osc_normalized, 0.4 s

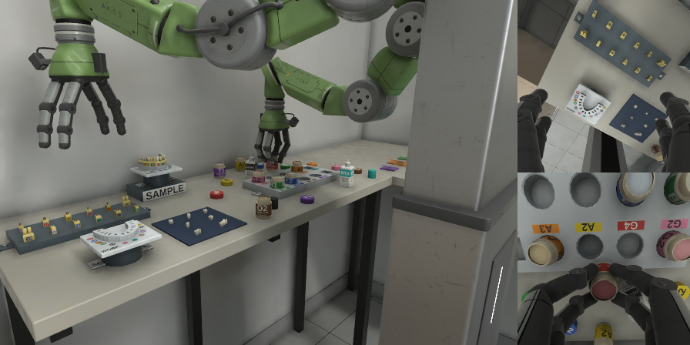R 468 -204 66, 3 0 -100, 1 100 0, 11, tips 19 -13 145, 18 14 146, -18 14 145, -18 -14 146. L 402 352 207, -1 0 -100, 52 -85 0, 126, tips 18 74 147, 18 -74 147, -18 -74 147, -18 74 147. Base. Camera -251 579 304, 68 -69 -26, -71 -71 1

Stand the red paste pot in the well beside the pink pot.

[-0.186, 0.211, 0.012, 0.000, 0.000, 0.000, 1.00, 0.000, 0.000, 0.000, 0.000, 0.000, 0.000, 0.000, 0.000, 0.000, 0.000, 0.000, 0.000, -0.002, 0.002, 0.000, 0.000, 0.000, 0.000, -1.00, 0.000, 0.000, 0.000, 0.000, 0.000, 0.000, 0.000, 0.000, 0.000, 0.000, 0.000, 0.000, 0.000, 0.000, 0.000]
